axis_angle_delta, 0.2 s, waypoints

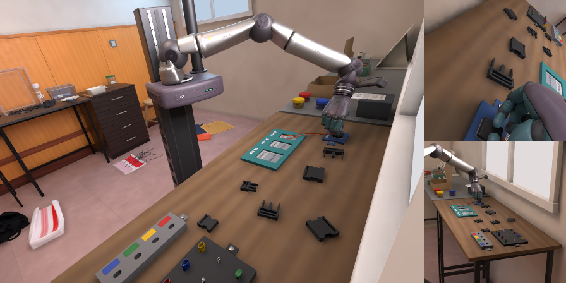R 531 389 15, 0 0 -100, 33 -94 0, 1, tips 17 33 107, 19 57 108, 6 43 74, -10 40 66, -22 39 59. Base. Camera 927 -310 404, -80 39 -46, 50 86 -13

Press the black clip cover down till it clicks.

position: 0.0 -0.1 -0.6; gripper: 0.0; thumb: 0.0 0.3 0.0; index: 0.1 -0.5 0.0; middle: 0.0 0.0 0.0; ring: 0.0 0.0 0.0; little: 0.0 0.0 0.0
base: 0.0 0.0 0.0
